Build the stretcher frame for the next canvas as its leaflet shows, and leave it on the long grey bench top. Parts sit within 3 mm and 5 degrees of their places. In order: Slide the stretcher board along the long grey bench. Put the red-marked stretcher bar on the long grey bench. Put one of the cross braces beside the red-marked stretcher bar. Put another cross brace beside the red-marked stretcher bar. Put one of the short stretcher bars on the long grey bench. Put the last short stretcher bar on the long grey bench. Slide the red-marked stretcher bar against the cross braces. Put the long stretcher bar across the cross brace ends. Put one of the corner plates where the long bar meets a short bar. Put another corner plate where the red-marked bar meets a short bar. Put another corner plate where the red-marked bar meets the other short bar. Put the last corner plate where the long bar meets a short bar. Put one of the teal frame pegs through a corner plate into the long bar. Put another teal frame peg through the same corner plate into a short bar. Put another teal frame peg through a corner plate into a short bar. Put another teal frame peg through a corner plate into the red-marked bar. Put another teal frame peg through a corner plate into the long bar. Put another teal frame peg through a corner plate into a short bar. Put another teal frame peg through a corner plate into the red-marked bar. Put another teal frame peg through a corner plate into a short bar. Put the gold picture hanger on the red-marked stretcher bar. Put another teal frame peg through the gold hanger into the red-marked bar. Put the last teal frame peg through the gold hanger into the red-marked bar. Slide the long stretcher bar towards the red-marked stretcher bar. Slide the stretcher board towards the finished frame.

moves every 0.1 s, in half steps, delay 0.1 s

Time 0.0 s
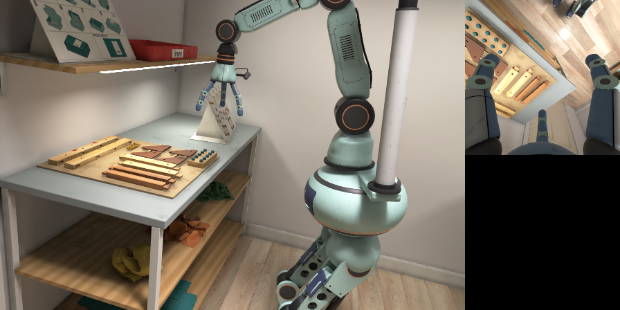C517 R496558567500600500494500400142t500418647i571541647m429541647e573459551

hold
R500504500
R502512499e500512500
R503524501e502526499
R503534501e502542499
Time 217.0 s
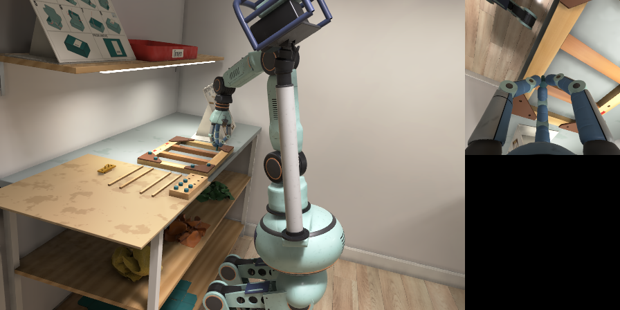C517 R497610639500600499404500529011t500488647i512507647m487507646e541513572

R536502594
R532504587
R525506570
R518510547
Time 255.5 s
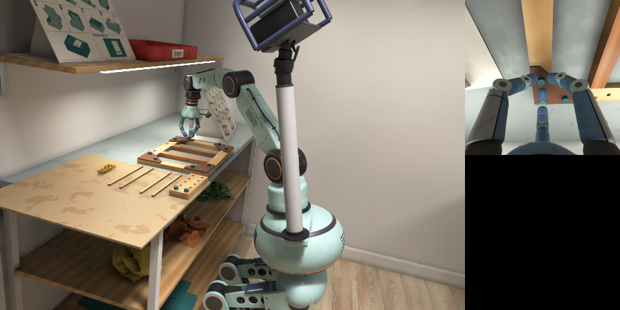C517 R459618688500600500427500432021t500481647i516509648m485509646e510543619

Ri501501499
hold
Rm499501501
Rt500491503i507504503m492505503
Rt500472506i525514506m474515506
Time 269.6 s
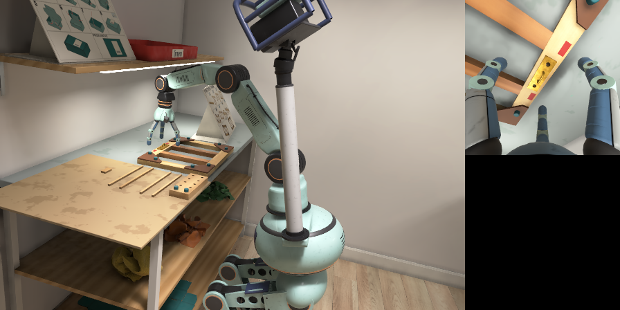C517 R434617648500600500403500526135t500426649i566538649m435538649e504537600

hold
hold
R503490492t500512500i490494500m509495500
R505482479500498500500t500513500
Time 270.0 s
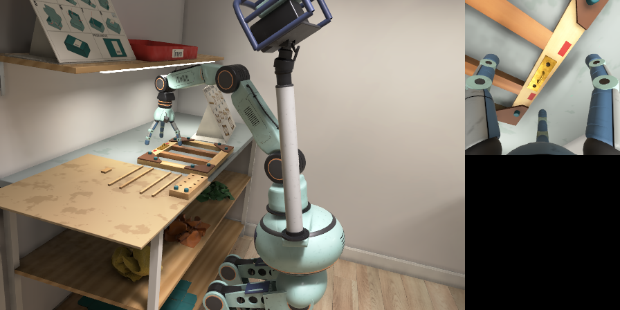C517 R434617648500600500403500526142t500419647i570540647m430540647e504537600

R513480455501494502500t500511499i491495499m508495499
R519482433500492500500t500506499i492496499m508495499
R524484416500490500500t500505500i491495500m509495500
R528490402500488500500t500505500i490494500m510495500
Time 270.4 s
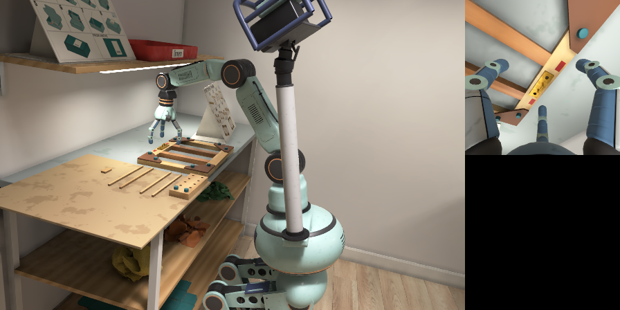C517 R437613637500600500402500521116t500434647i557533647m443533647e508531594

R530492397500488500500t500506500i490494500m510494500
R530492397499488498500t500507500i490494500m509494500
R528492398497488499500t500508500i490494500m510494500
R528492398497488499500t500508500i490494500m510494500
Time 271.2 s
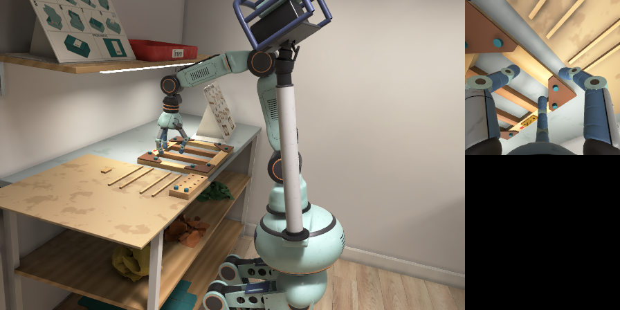C517 R450609592500600501400500503066t500452647i532518647m467519647e528517577

R528492398498488501500t500512500i489494500m511494500
R530492397499488498500t500512500i490494500m511494500
R530494397499488498500t500512500i495497500m505497500
R528494398497488499500t500512500i496498500m504497500
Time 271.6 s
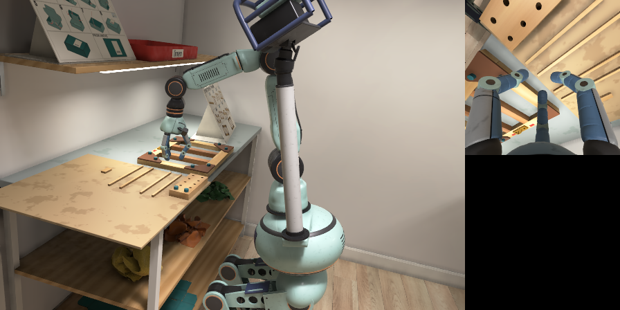C517 R457608569500600501400500493036t500467647i520511647m480512647e536514574

R529494395497488499500t500507500i498499499m502499499
R528492398497488499500t500501499i495497498m506497498
R528496402497488499500t500505500i499500500m501499500
R525502410497488499500t500504499i497498499m503498499
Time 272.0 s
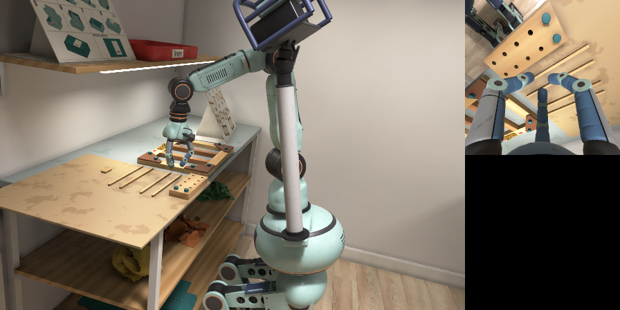C517 R463607547499600501401500484024t500476646i516509646m484509646e539513574

R518512427499490498500t500503499
R513520448499494498500t500501500i501501500m499501500
R507524474t500501501
R501520493
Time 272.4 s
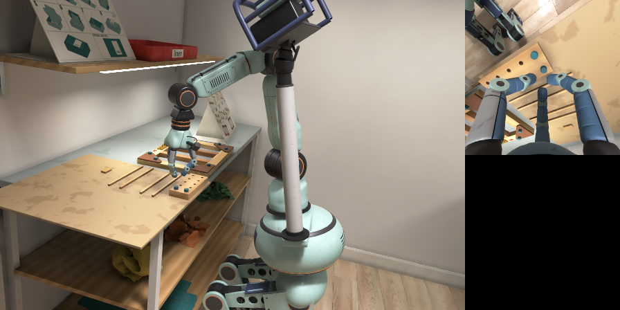C517 R467610533500600501402500478021t500480646i515509646m485509646e536514573

R500514500
R500508500
R500504500
hold
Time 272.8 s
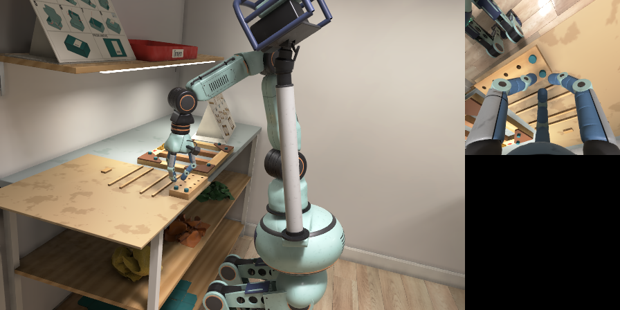C517 R467612533500600500402500478022t500481647i516510646m484510646e535514572

R500502500
hold
hold
hold
R500508500
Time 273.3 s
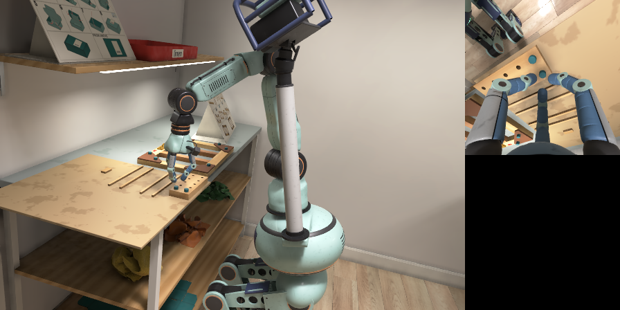C517 R467613533500600500402500478022t500481647i516510646m484510646e535514572

R500520500
R500528500
R500530500
R502526499
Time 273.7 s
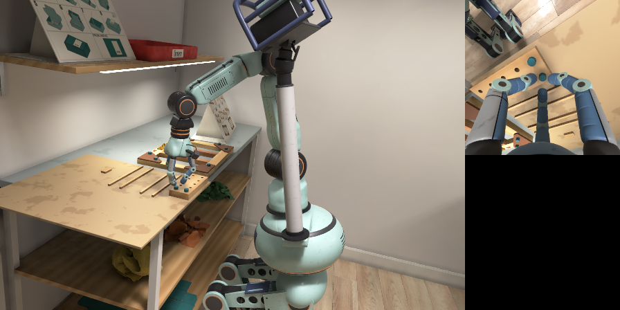C517 R467616533500600500402500478022t500481647i516510646m484510646e533515571

R500518500
R500508500
hold
hold
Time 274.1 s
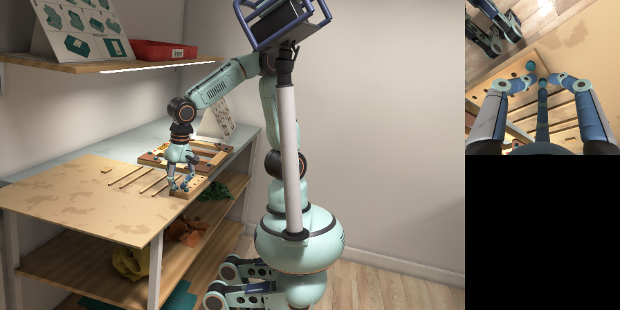C517 R467620533500600500402500478022t500481647i516510646m484510646e532515570

Rt500505500i497498500m503498500
hold
Rt500505500i497498500m504498500
Rt500505500i496498500m504498500
Rt500506499i496498500m504498500
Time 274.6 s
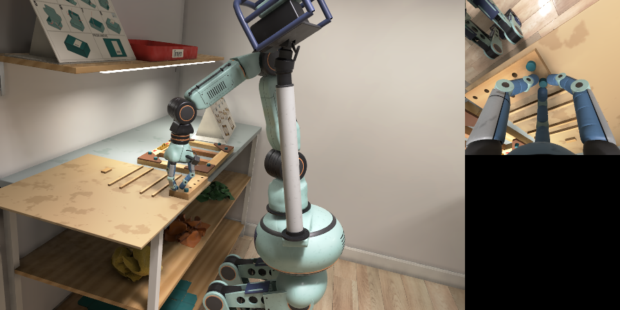C517 R467620533500600500402500478016t500484647i514508646m486508646e532515570

Rt500507499i501500500m500499500
Rt500503499i498498499m502498499
Rt500503498i496497498m504498498
R497502499t500504498i494497498m506497498
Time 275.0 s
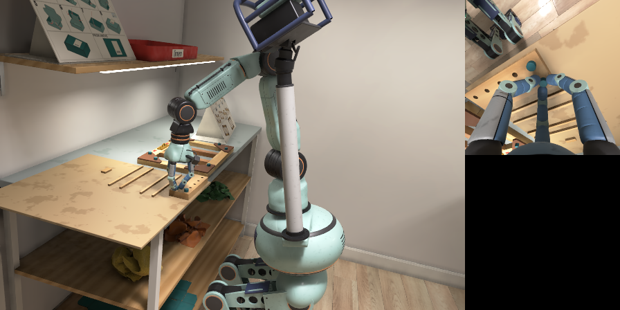C517 R467620533500600500402501478013t500487647i513508647m487507647e532515570

R497494499m505498498
R500482500i496498498
R500466500
R499458503
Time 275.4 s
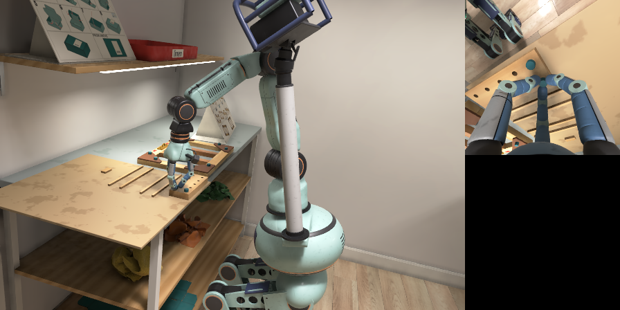C517 R467618533500600500402500478011t500488647i513507647m488507647e533515571

R494460519
R487468540500498500500
R477480568
R470490590
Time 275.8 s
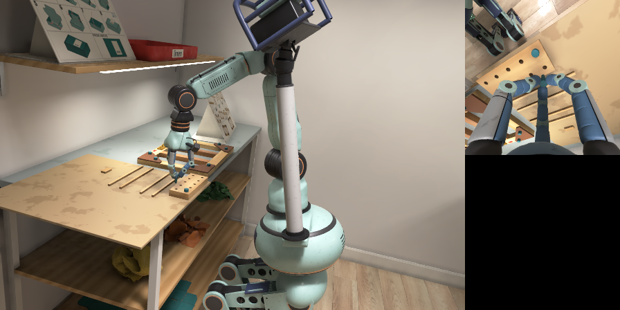C517 R466610537500600500403500478011t500488647i513508647m488507647e536514573

R467496601
R466500603
R469502604
R468502607
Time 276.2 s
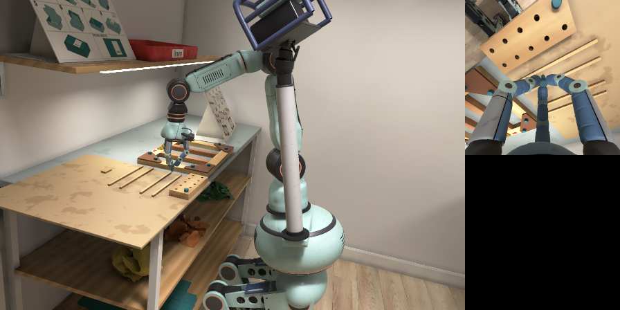C517 R459609557500600499403500477011t500488647i513508647m488507647e537514574

R467502605
R464502604t500503499i495498498
R465502606
R466502608
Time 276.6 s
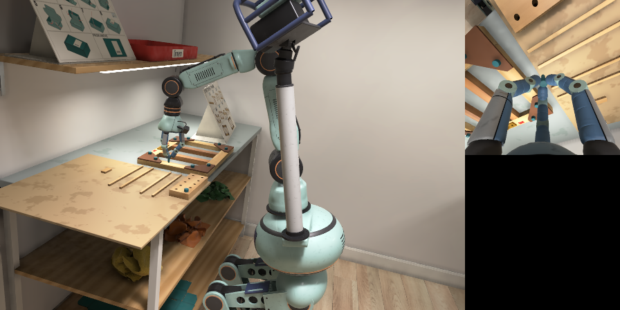C517 R452609580500600499403500477011t500488647i513508647m488507647e532515575

R467502605
R467502605
R467504605
R465506606
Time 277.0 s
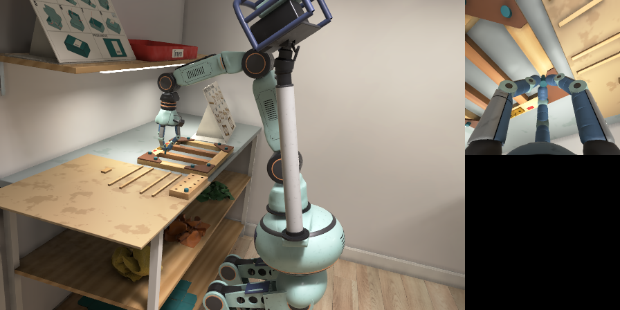C517 R445609603501600499403500477011t500488647i513508647m488507647e523519579

R466508603501502502500
R468512603
R471516596
R474518584
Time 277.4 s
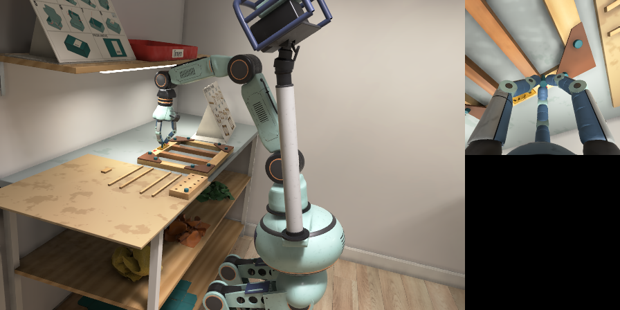C517 R438610626500600499402500478011t500488647i513508647m488507647e512526588

R480510562
R487502540
R493500522
R496502509
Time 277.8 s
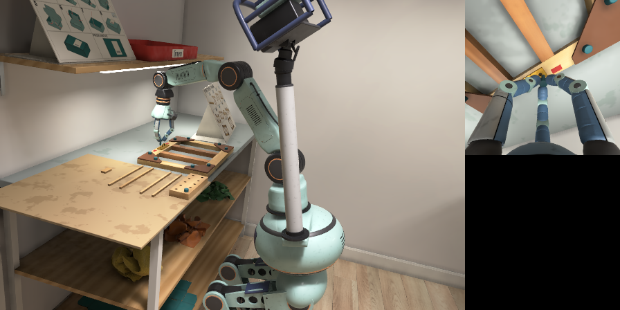C517 R433612641500600499402500478011t500488647i513508647m488507647e505533596

R499504503
hold
R500502500
hold
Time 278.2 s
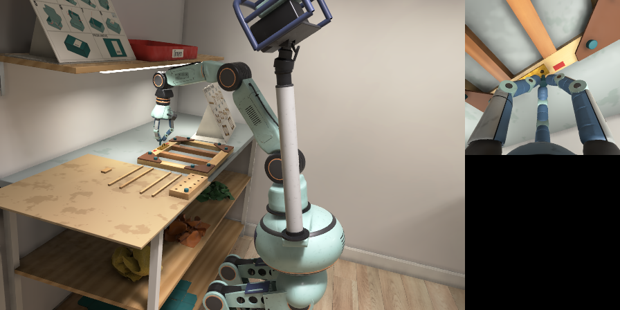C517 R433613642500600500402500478011t500488647i513508647m488507647e505534597

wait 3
R504510498
R505518497
R504520498
R500518500
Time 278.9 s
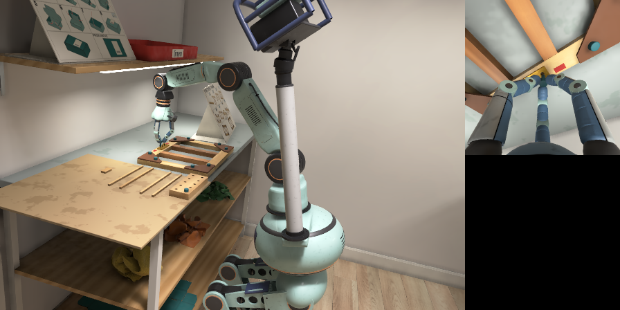C517 R434615642500600500402500478011t500488647i513508647m488507647e505534597

R500512500
R500508500
hold
hold
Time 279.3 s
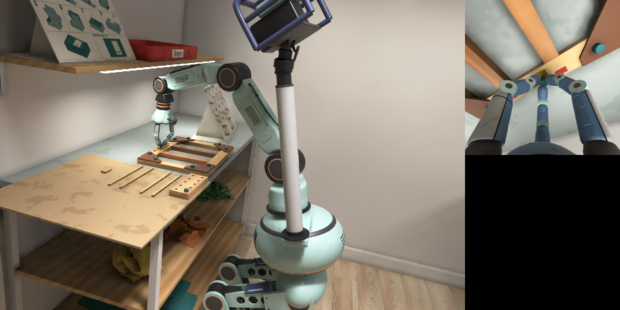C517 R434618642500600500402500478011t500488647i513508647m488507647e505534597

hold
R500506500
R500512500
R502514499
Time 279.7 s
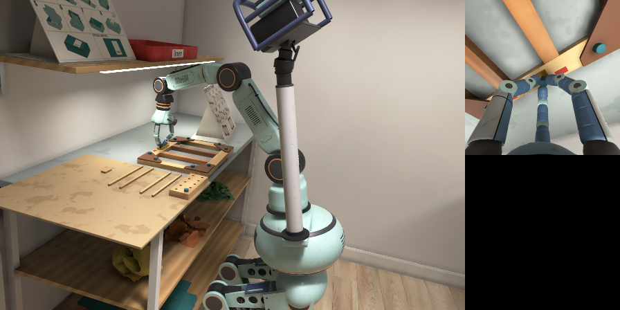C517 R434619642500600500402500478011t500488647i513508647m488507647e504535597

R502510499
hold
R500502500
hold
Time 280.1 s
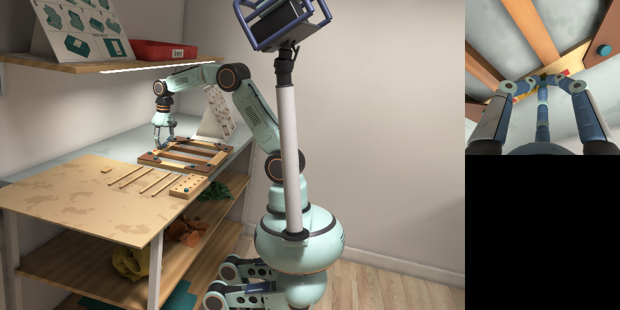C517 R434621642500600500402500478011t500488647i513508647m488507647e504535597

hold
Rt500502499i496499498m504498498
Rt500501500i499500500m501499500
Rt500499500i501500500m499501500
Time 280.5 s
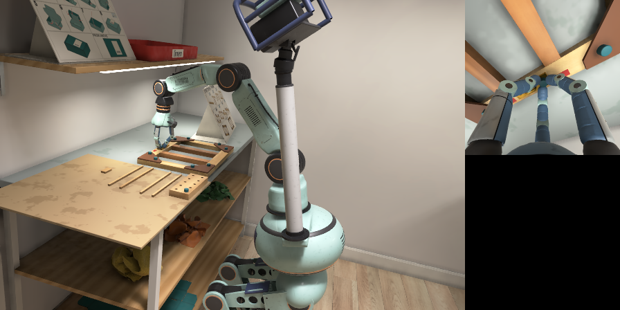C517 R434621642500600500402500478012t500488647i513508647m488507647e504535597

Rt500497500i503501500m497502500
Rt500495500i505502500m496503500
Rt500493500i505503500m495503500
Rt500496500i502501500m498501500
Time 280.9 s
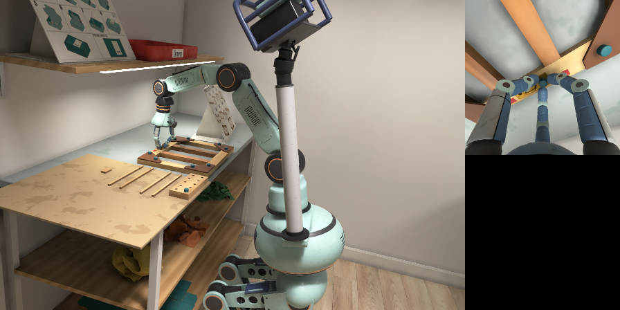C517 R434621642500600500402500478020t500483647i516509647m485510647e504535597

Rt500498499
R500498500
R500486500
R502474495
R510468477
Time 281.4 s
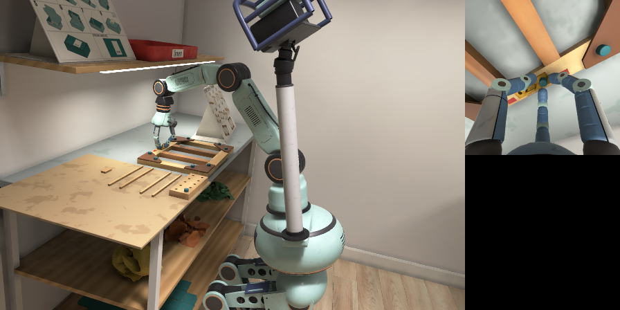C517 R434620642500600500402500478024t500480647i517510647m483510647e504535597

R516472453500502500500
R526478428500504500500
R535488407500506500500
R538494399499508498500
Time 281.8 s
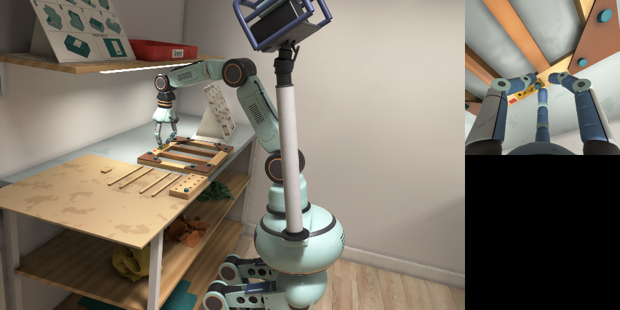C517 R437614632499600500402500480024t500480646i517510647m483510647e510528591

R540496396499508498500
R540498396499506498500
R539498397500506500500
R539498397498508501500
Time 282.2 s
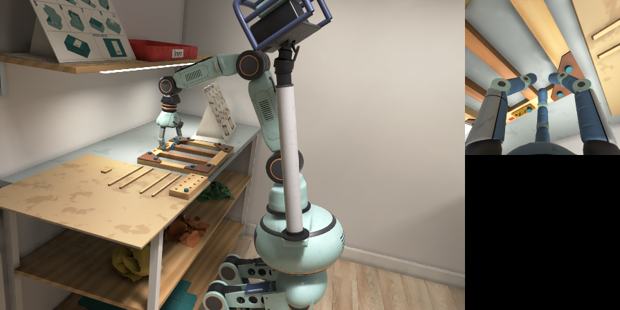C517 R446613609500600501401500485024t500480647i517510647m483510647e522520581

R540498396497508499500
R539498397499506498500
R537498397499506498500
R539498394497506499500
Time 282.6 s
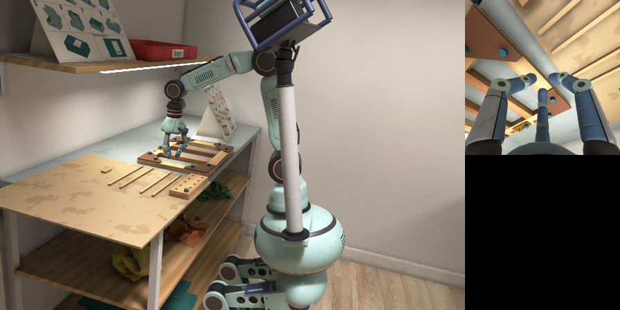C517 R454613587499600501400500490024t500480646i517510647m483510647e533515575

R540498396497506499500
R539498396497508499500
R537498397497508499500
R538498395497506499500
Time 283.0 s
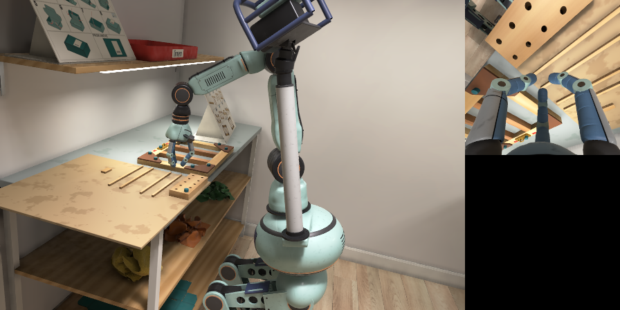C517 R463612564499600501400499496024t500480647i517510647m483510647e541513574

R539498396497506499500
R537502402499506498500
R533506408499506498500
R527516425497504499500
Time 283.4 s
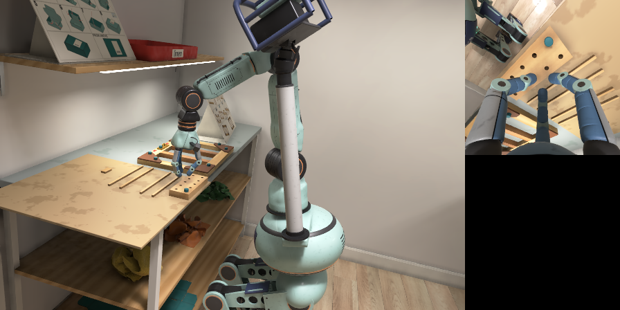C517 R471612542499600501400499501024t500480647i517510647m483510647e542513575

R520524447497504499500
R509530473
R502528490
R500522500
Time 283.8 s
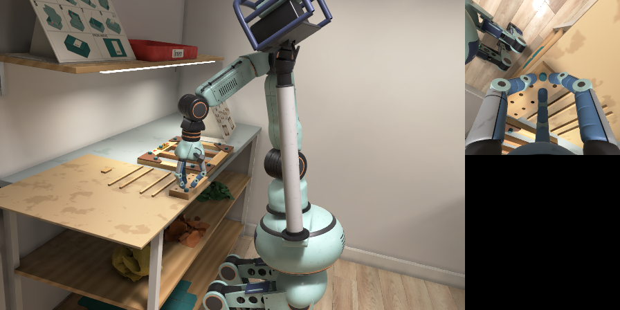C517 R475617530500600501400500503024t500480647i517510647m483510647e538514573

R500514500
R498506501
hold
R500502500i499500500
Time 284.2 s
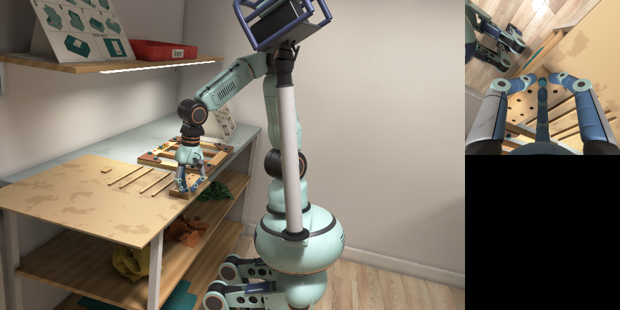C517 R475620530500600500400500503023t500480646i518510647m483510647e537514573

Rm499500500
Rt500505500m504497500
hold
Rt500505500m505497500
Rt500505500m506497499
Rt500505500m505497499
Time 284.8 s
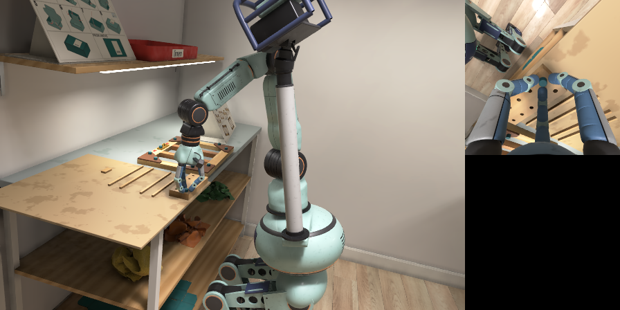C517 R475620530500600500400500503017t500486647i517510647m486508647e537514573

Rt500501500m505497500
Rt500502499i497498499m502498499
Rt500503498i496497498m503498498
Rt500504498i496497498
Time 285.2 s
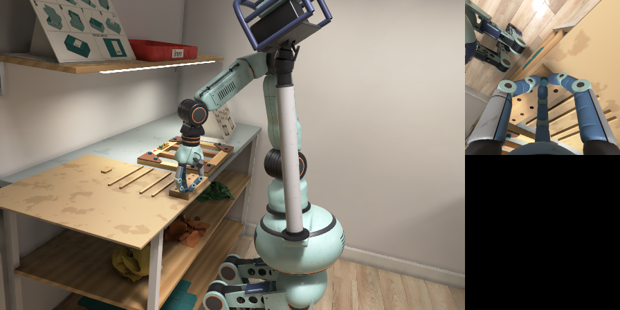C517 R475620530500600500400500503013t500488647i515510646m490507647e537514573

R499492498t500503499m502498499
R497480499
R500466500
R499458503
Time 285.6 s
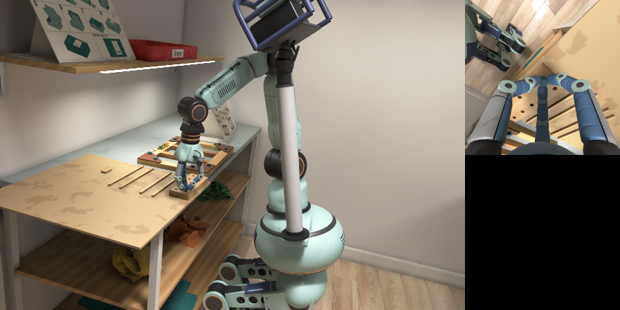C517 R475617530500600500400500503012t500488647i515509646m490506646e537514573

R494462519500502500500
R488470538500506500500
R479480563500510500500
R474488584500514500500
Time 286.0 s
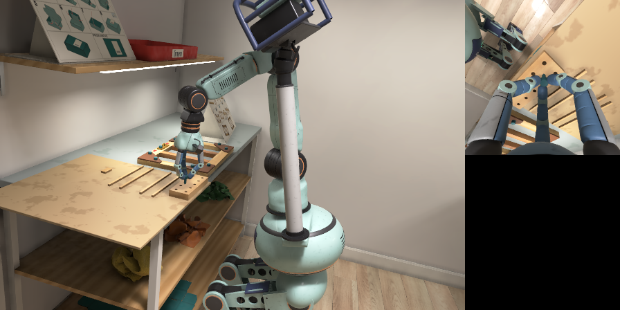C517 R474610536500600500400500506012t500488647i515509646m490506646e542513576

R469496597500516500500
R469500600502516499500
R469502600503516501500
R468502603503516501500
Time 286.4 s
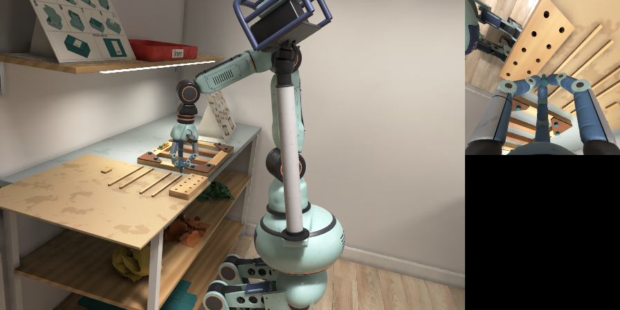C517 R467609557500600499402500518012t500488647i515509646m490506646e545512576

R468500603503516501500
R467502601502516499500
R469502600502516499500
R469502602503516501500
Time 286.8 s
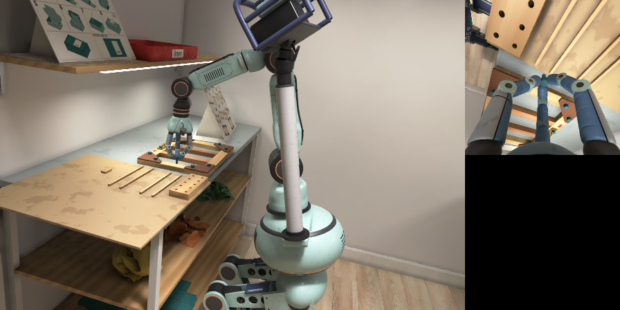C517 R460609579501600499404501530012t500488647i515509646m490506646e541513574

R469502600501516502500t500503498i498497499m502497498
R468502603503516501500
R468502603503518501500
R468502603502518499500
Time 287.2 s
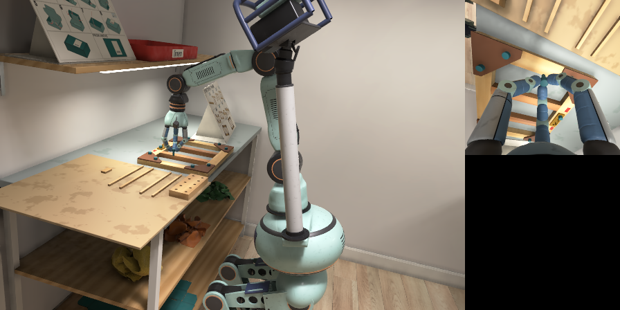C517 R454609601500600499409500541011t500488646i515509646m490506646e532515576

R467502601502516499500
R468502603503516501500
R469504602501516502500
R469506600501516502500
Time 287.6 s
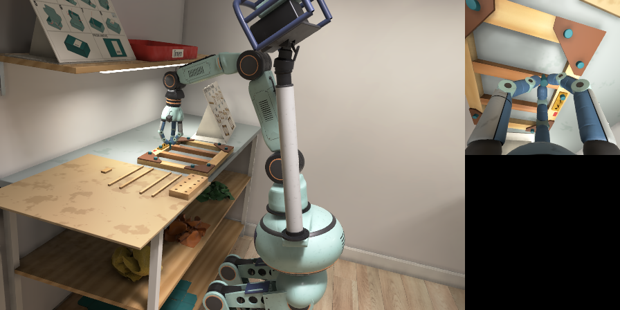C517 R447609623500600499415500552011t500488646i515509646m490505646e521521583

R467506601503516501500
R469506597502516499500
R474510588502514499500
R478514575503512501500
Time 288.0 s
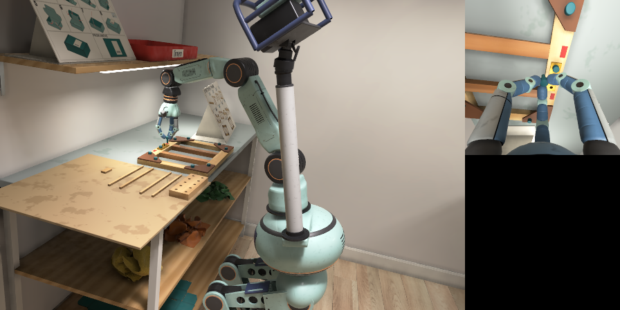C517 R440610645500600499422501562011t500488646i515509646m490505646e510529595

R483510554501508502500
R489506535501506502500
R494506519
R497506506
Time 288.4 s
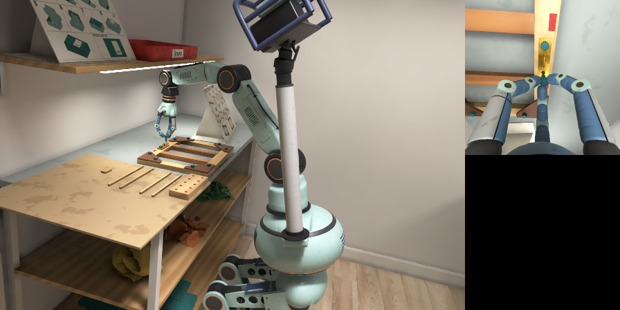C517 R437612655500600500426500567011t500488646i515509646m490505646e505537602

R498504501t500503499m501499500
hold
hold
hold
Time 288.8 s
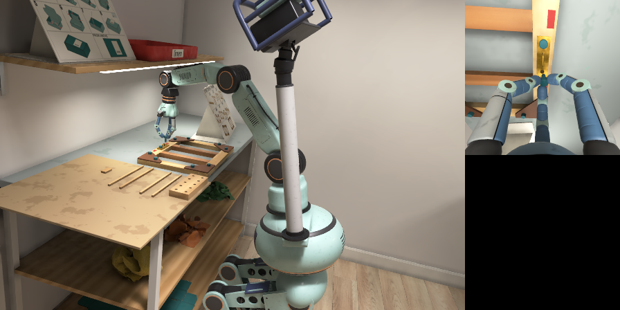C517 R437613656500600500426500567012t500488646i515509646m489506646e504537603

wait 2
R500502500
hold
R500500500
hold
R500500500
R502510499
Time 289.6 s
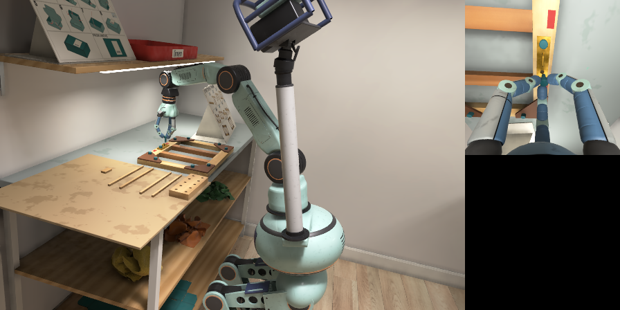C517 R437613656500600500425500567012t500488646i515509646m489506646e504537603

R504518498
R504520498
R502516499
R500512500
